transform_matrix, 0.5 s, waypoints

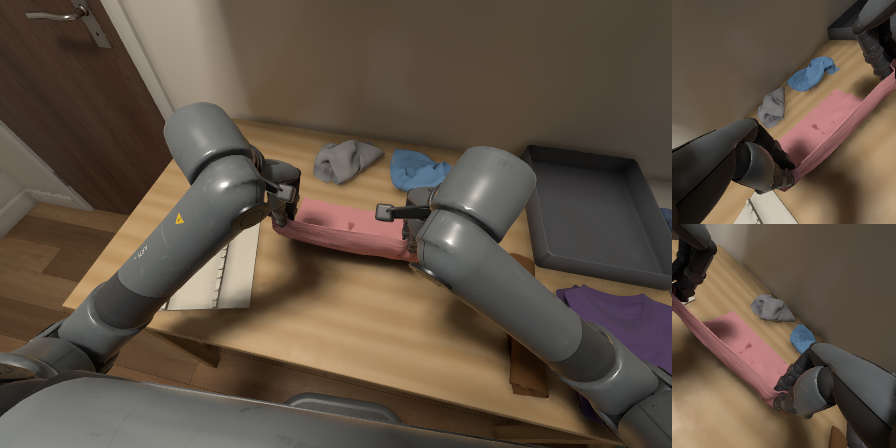R 405 -78 148, -16 2 -99, 99 5 -16, 0, tips 16 39 125, 24 53 126, 6 50 126, -13 48 121. L 425 142 149, -16 0 -99, -96 23 16, 0, tips 15 -38 125, 24 -53 126, 6 -51 126, -13 -47 121. Base. Head 8 55. Camera 122 10 580, 57 8 -82, 14 -99 0
right matrix: -0.050 0.986 -0.158 0.405 0.998 0.053 0.016 -0.078 0.024 -0.157 -0.987 0.148; gripper: 0.000; thumb: 0.016 0.039 0.125; index: 0.024 0.053 0.126; middle: 0.006 0.050 0.126; ring: -0.013 0.048 0.121
left matrix: -0.225 -0.961 -0.161 0.425 -0.974 0.228 0.000 0.142 0.036 0.157 -0.987 0.149; gripper: 0.000; thumb: 0.015 -0.038 0.125; index: 0.024 -0.053 0.126; middle: 0.006 -0.051 0.126; ring: -0.013 -0.047 0.121
base: 0.000 0.000 0.000
head: 0.139 0.961

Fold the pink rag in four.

right matrix: -0.049 0.978 -0.203 0.385 0.999 0.053 0.013 -0.075 0.023 -0.202 -0.979 0.130; thumb: 0.018 0.057 0.118; index: 0.023 0.042 0.122; middle: 0.006 0.043 0.123
left matrix: -0.221 -0.944 -0.245 0.388 -0.975 0.224 0.017 0.145 0.039 0.243 -0.969 0.121; thumb: 0.019 -0.057 0.119; index: 0.023 -0.042 0.122; middle: 0.006 -0.045 0.123; ring: -0.012 -0.047 0.121
